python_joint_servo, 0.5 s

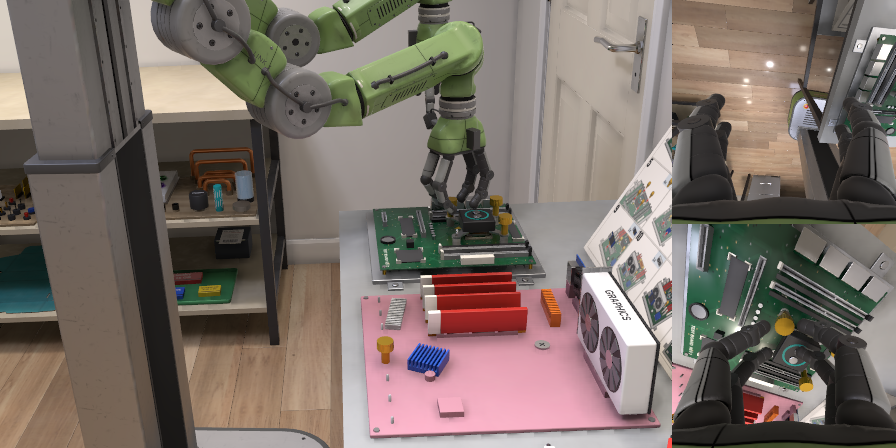R joints -36 15 16 70 134 126 139, 464 72 68, 1 -2 -100, 84 54 0, 29, tips 18 -22 147, 18 23 147, -18 22 146, -18 -23 146. L joints 24 -14 55 75 69 -158 142, 435 356 168, 0 0 -100, 13 -99 0, 126, tips 18 74 147, 18 -74 147, -18 -74 147, -18 74 147. Torso joints 784. Base. Camera 368 -1186 588, -8 91 -41, 100 7 -4
right.servo_j([-0.627, 0.261, 0.286, 1.215, 2.339, 2.202, 2.420])
right.gripper.move(0.029)
right.move_thumb(0.018, -0.022, 0.147)
right.move_index(0.018, 0.023, 0.147)
right.move_middle(-0.018, 0.022, 0.146)
right.move_ring(-0.018, -0.023, 0.146)
left.servo_j([0.420, -0.241, 0.961, 1.309, 1.196, -2.752, 2.479])
left.gripper.move(0.126)
left.move_thumb(0.018, 0.074, 0.147)
left.move_index(0.018, -0.074, 0.147)
left.move_middle(-0.018, -0.074, 0.147)
left.move_ring(-0.018, 0.074, 0.147)
torso.move(0.784)
base.move(0.000, 0.000, 0.000)

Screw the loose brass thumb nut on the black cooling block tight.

right.servo_j([-0.657, 0.269, 0.360, 1.104, 2.369, 2.125, 1.329])
right.move_thumb(0.018, -0.021, 0.147)
left.servo_j([0.420, -0.242, 0.962, 1.309, 1.196, -2.753, 2.479])
